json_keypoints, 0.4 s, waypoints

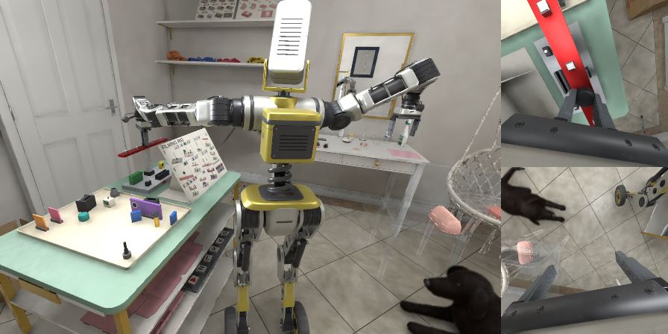R 192 -650 338, 0 0 -100, 0 100 0, 110. L 441 625 211, 0 0 -100, 85 53 0, 30. Base. Camera -782 228 560, 92 -13 -37, -13 -99 4
{"right": {"points": [192.3, -649.7, 458.3, 192.3, -714.6, 338.3, 192.4, -584.6, 338.4]}, "left": {"points": [441.5, 624.6, 330.7, 462.4, 637.8, 210.6, 420.0, 611.5, 210.7]}, "base": [0.0, 0.0, 0.000]}

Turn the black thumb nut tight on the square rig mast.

{"right": {"points": [192.4, -649.6, 458.4, 192.4, -714.6, 338.4, 192.5, -584.6, 338.4]}, "left": {"points": [441.3, 624.3, 330.6, 451.1, 622.0, 210.6, 431.0, 627.1, 210.6]}}
